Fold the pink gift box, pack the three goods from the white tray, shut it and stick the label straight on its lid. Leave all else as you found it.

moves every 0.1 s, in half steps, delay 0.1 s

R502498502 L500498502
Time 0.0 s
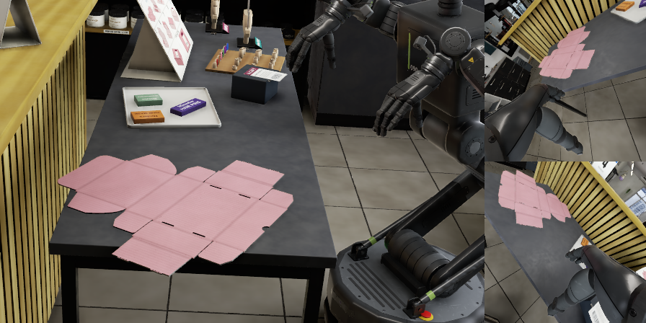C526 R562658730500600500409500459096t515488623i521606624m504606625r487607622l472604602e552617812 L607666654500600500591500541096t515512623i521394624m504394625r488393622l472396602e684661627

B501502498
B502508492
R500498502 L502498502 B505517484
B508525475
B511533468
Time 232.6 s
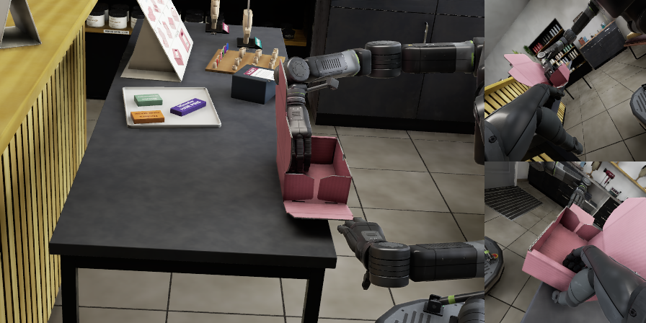C526 R556701671512599497504496400058t515510625i521583626m504583625r488583621l472586609e609653739 L581707576494585553510553416096t515512623i521394624m504394626r487393622l472396602e653682555

L498498502500500500500
hold
Rm501516504 Lm500499499
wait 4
L490502516t500490501i500505501m500506500r500506500l500504502
L482504532t500484501i500511501m500512500r500511500l501508504
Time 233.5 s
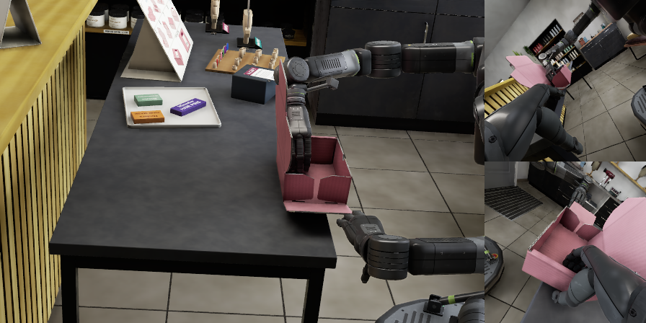C526 R556701671512599497504496400058t515510625i521583626m504583625r488583621l472586609e609653739 L580705576494585553510553416096t515512623i521394624m504394625r487393622l472396602e653681554

L482508550502500500500t500484501i500512501m500512500r500511500l500508504
L491510560504500500500t500487500i500512500m500512500r500511500
Rm502516504 L497510568504500500500t500494500i500511500m500512500r500511500l500506503
L497504568504500500500t500493500i500511500m500510500r500511500l501508503
L497484560t500486499i500504500m500502500l501509502e504506504
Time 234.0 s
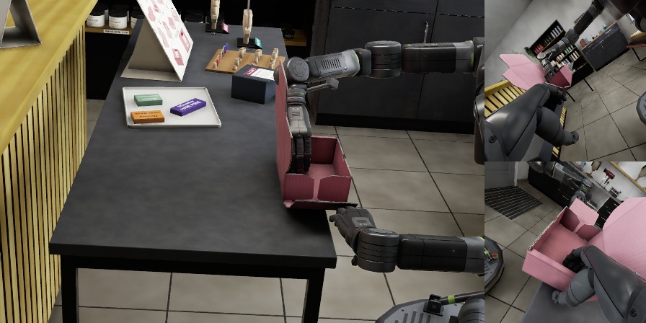C526 R556701671512599497504496400058t515510625i521583626m504583625r488583621l472586609e609653739 L578707588494584554510555417066t515493624i521411625m504412625r487409622l472405607e653685556

L496462552t501473496i500510499m500503499r500505500l500508501e500494496
L496446550498500500500t502468494i500514499m500506499e498488492
L494446554496500500500t500509501i500501500m500501500e490488492
Rm501516504 L487450558498502500500t499520503
L477458556504504500500
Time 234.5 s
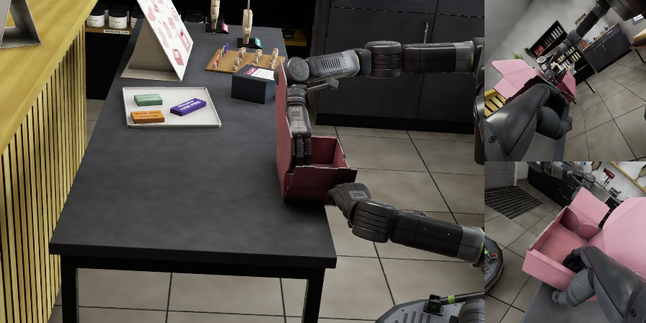C526 R556701671512599497503496400058t515510625i521583626m504583625r488583621l472586609e609653740 L577698603494584554510555417026t516465621i521426625m504422625r487418622l472416609e653684556

L464454542512504502500i500497500m500497500
L456448528516506502500m500497501
L452446526518506502500i500499500m500496501
L454452536516506500500e442474499
L462472550508504500500
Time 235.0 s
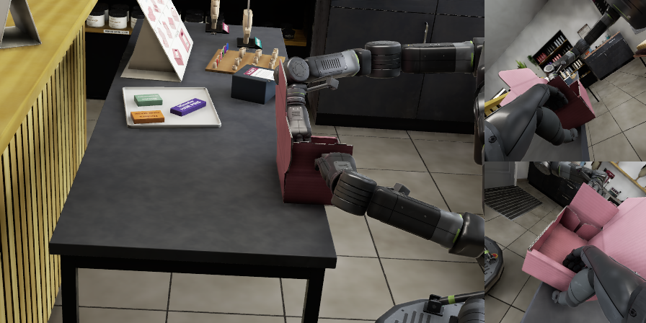C526 R556701671512599497503496400058t515510625i521583626m504583625r488583621l472586609e609653740 L568685613496578562505562422055t515488624i521419625m504418626r487418622l472416609e641681555

L473490558496502500500m499498500
Rm500516504 L483502558482502500500
L492506548470500500500
L496512534462500498500
L498514524462500498500
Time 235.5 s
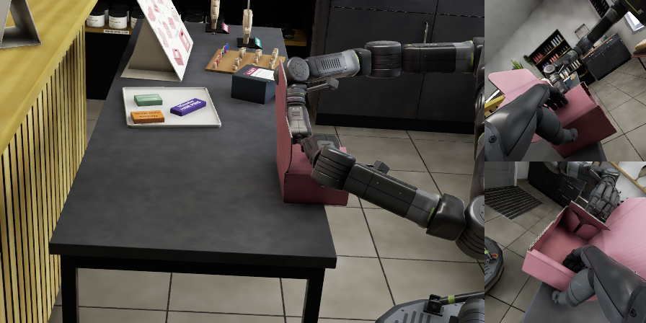C526 R556701671512599497504496400058t515510625i521583626m504583625r488583621l472586609e609653740 L562682625498583556503556417055t515488624i521418625m504418625r487418622l472416609e631672554

L498514516464500498500e478426486
L498514512468500500500e484428488
L498508508480500500500m501499500e488450494
Lm501500500e496482498
hold
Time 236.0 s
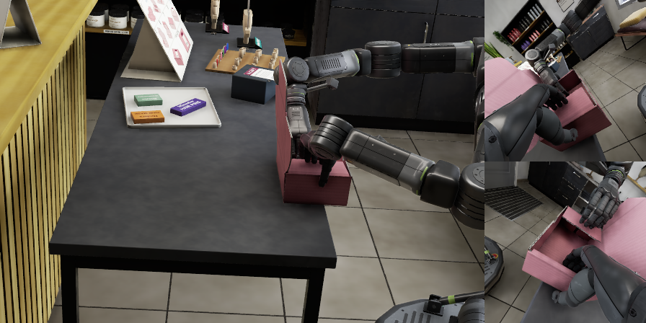C526 R556701671512599497504496400058t515510625i521583626m504583625r488583621l472586609e609653739 L562686628499595531504531405056t515488624i521418625m504417625r487418622l472416609e625655551

L500502500
Lm500501500
hold
Lm500502500
L500508504494500500500t500495500i500505500m500505500r500505500l500505500
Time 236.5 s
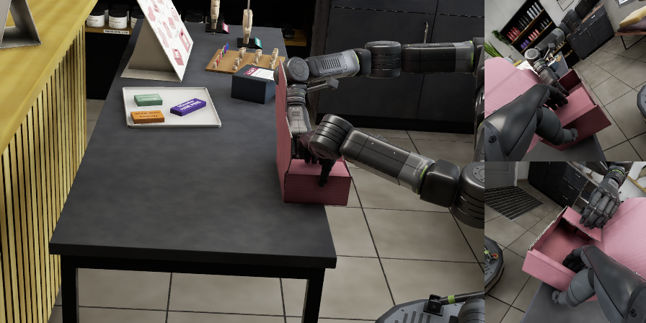C526 R556701671512599497504496400058t515510625i521583626m504583625r488583621l472586609e609653739 L562686628499595531504531405056t515488624i521418625m504416625r487418622l472416609e625655551

L500520508486500500500
L500528508482498498500t500495500i500505500m500505500r500505500l500505500e488454500
L498528504486498498500t500501500i500505500m500505500r500505500l500505500
Rm501516504 L498528502490500500500t501493499m500501500l500503500
R506532502 L498528498492500500500i500502500
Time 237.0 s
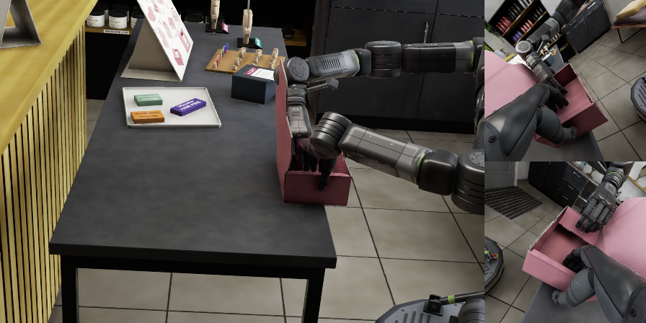C526 R556701671512599497504496400058t515510625i521583626m504583625r488583621l472586609e609653739 L562690629500598522505522402047t515485625i521424625m504422625r487424622l472422609e623648551

L500524498492500500500t501491499i500503500m500501500r500503500l500502500
L500520498490500500500i500504500m500502500l500503500
L500518498492500500500t500495500i500505499m500503500r500503500
L498516498492500498500t500495500i500505499m500503500r500503500l500503500
L498514496492500498500t500493499i500505499m500503499r500503500l500503500
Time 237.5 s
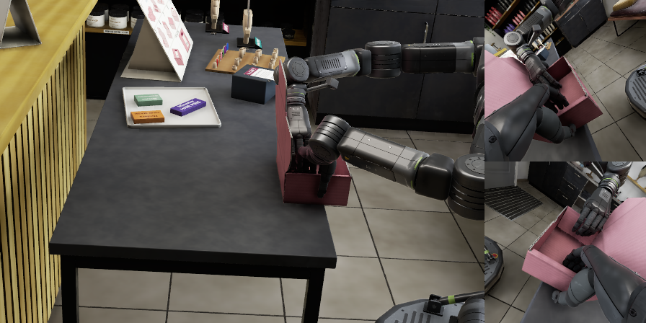C526 R556701671512599497504496400058t515510625i521583626m504583625r488583621l472586609e609653739 L562696627499599515505515401038t516479624i521427625m504424625r487428622l472426609e622651552

L498512494492500500500t500493499i500506500m500503500r500503500
L500512494490500500500t500492498i500506499m500503499r500503500l500502500
L500510494490500500500t500493499i500506499m500503500l500502500
L500506494490500500500t500493499i500507499m500504500r500503500l500503500
L500506492490500498500t500492499i500508499m500503500r500503499
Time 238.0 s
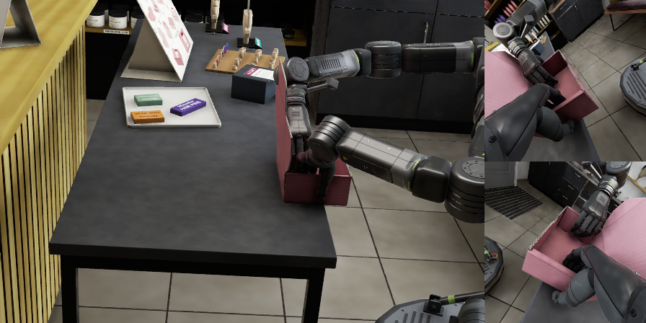C526 R556701671512599497504496400058t515510625i521583626m504583625r488583621l472586609e609653739 L562698626500600507505507400026t515472623i521432624m504428624r487432622l472430609e621653552

L498506492490500498500t500492498i500510498m500503499r500504499l501502500
L498506494t500491498i500512497m500505499r501505498l501503500
Lt500490498i499513497
L500504494t500489497
Lt501488497i499514497r500504499
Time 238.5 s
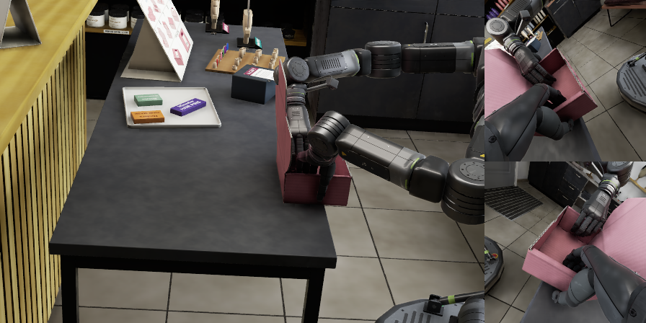C526 R556701671512599497504496400058t515510625i521583626m504584625r488583621l472586609e609653739 L562698625500600502505502400022t515469623i521433625m504431625r488433621l473434609e620655553

Lt501487496i500514496m500505499
Rm500514504 L498502494496500500500t501486496i500515496
Lt501485495
Lt501484494i499516495m501505498r500504499
L500502496t502482494r500504499
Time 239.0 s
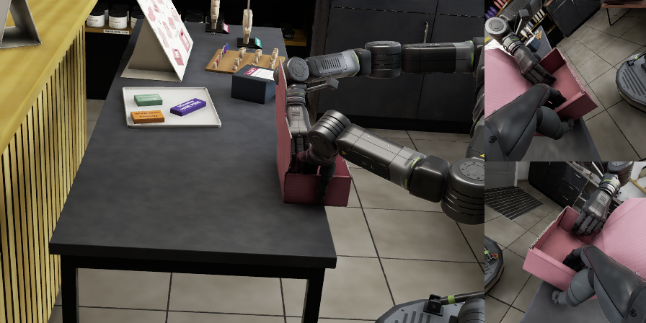C526 R556701671512599496504496400059t515510625i521583626m504585625r488583621l472586609e609653739 L562698625500600501505501400021t515469623i521434625m504432625r487433621l473435609e620655553

Rm500512504 L500500496
Lt502479493i500518495m500507498r501505499l500501500
Lt502479492i500518494m500507498l500502500
L498498498498500500500t502478491i500518494m500507498r501504499l500503500
Rm500512504 Lt503477491r500504499l500503500
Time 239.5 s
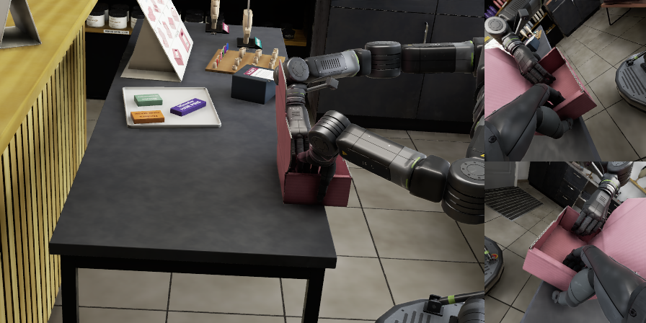C526 R556701671512599496504496400058t515510625i521583626m504584625r488583621l472586609e609653739 L562698624500600501505501400014t515466623i521438624m504436624r488437621l473435609e620654553

Lt503477491i499516495m500505499r500502500
Lt503476490i499515495l500502500
Lt502476489i499514495m500504499r500501500l500502500
Rm500512504 Lt503474488i500516494m500505499r500502500l500503500
Lt503473487i500517493m500506498l500503500
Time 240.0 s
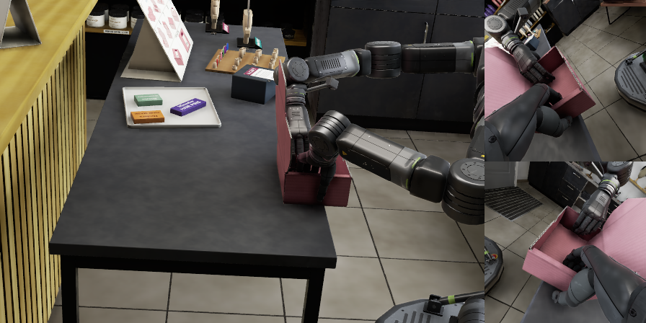C526 R556701671512599496504496400058t515510625i521583626m504584625r488583621l472586609e609653739 L562698623500600500505500400004t515462622i520443624m504442623r488440620l473440609e620654553

Lt504471486i500518492m500506498r500502500
Rm499511504 Lt504469485i498519492m500507498r500502499l500502500
L500496506t503468484r500503499l500502500
Lt502466482m501507497
L502496504t502465481i493519491
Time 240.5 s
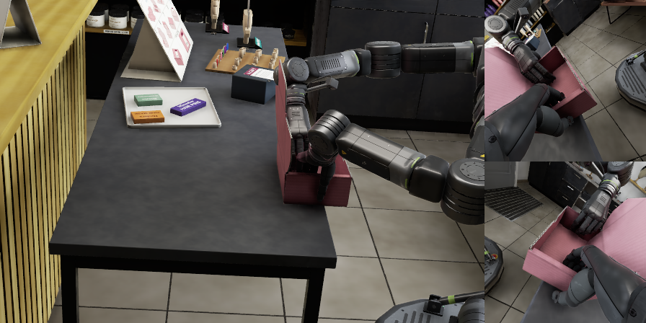C526 R556701671512599496504496400058t515510625i521583626m504584625r488583621l472586609e609653739 L562698623500600500505500400004t517463623i527445624m504444623r488443620l472443609e620654553

Lt503464480i493519490m500507496
Li494520490l501503499
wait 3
Rm500510504 L498498504
L498504504
L498510504t504465481m501508496
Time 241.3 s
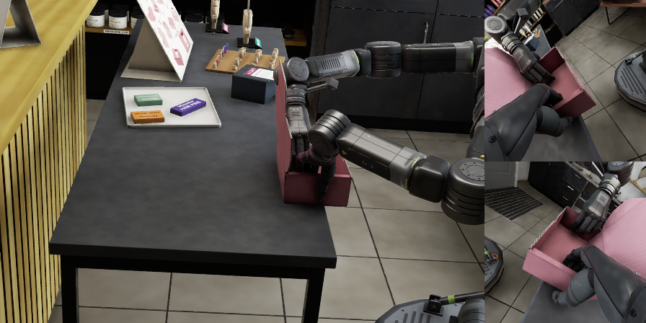C526 R556701671512599496504496400058t515510625i521583626m504584625r488583621l472586609e609653739 L562698623500600500504500400003t515463623i521445624m503444623r488443620l472444609e620654553

L498514504
L498518504
L498520504
L498522504t506463479i498519491m501506498
hold
